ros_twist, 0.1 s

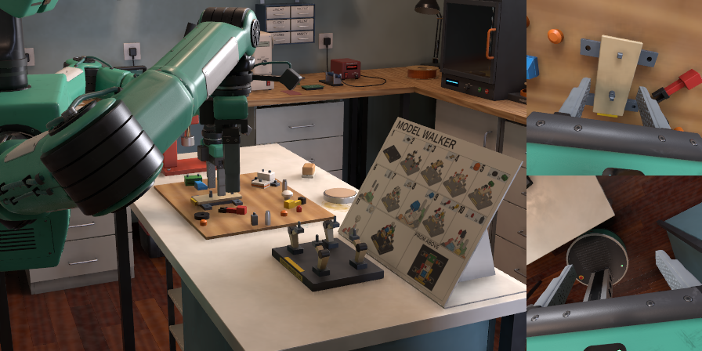R 398 -298 1111, 0 0 -100, -14 -99 0, 110. L 488 466 849, -1 0 -100, 20 -98 0, 64. Base. Camera 215 -1369 1425, 20 94 -28, 98 -21 -1

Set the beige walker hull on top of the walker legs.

right_twist: {linear: {x: 0.000, y: 0.000, z: 0.000}, angular: {x: 0.00, y: 0.00, z: 0.00}}
right_gripper: {position: 0.110}
left_twist: {linear: {x: 0.000, y: -0.001, z: -0.064}, angular: {x: 0.00, y: 0.00, z: 0.00}}
left_gripper: {position: 0.064}
cmd_vel: {linear: {x: 0.000, y: 0.000}, angular: {z: 0.00}}
